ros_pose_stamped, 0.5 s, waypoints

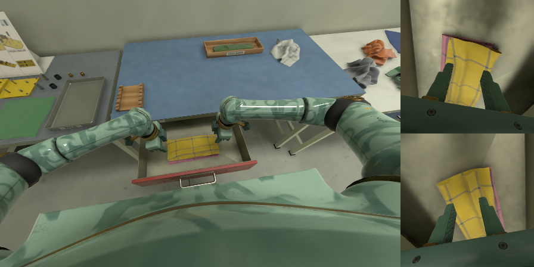R 385 -132 834, 3 15 -99, -100 9 -1, 36. L 380 115 834, 0 -19 -98, 100 0 0, 43. Base. Camera 115 -10 1399, 47 -7 -88, -15 -99 0
right_pose: {position: {x: 0.3853, y: -0.1317, z: 0.8345}, orientation: {x: -0.671, y: 0.737, z: 0.046, w: 0.060}}
right_gripper: {position: 0.0363}
left_pose: {position: {x: 0.3804, y: 0.1151, z: 0.8342}, orientation: {x: 0.703, y: 0.705, z: -0.067, w: 0.069}}
left_gripper: {position: 0.0431}
base: {forward: 0.0000, left: 0.0000, turn_left: 0.000}

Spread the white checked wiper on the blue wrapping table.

right_pose: {position: {x: 0.4158, y: -0.1500, z: 0.9381}, orientation: {x: -0.553, y: 0.829, z: 0.042, w: 0.074}}
left_pose: {position: {x: 0.4077, y: 0.1448, z: 0.9413}, orientation: {x: 0.689, y: 0.705, z: -0.118, w: 0.121}}
left_gripper: {position: 0.0461}
base: {forward: 0.0000, left: 0.0001, turn_left: 0.000}
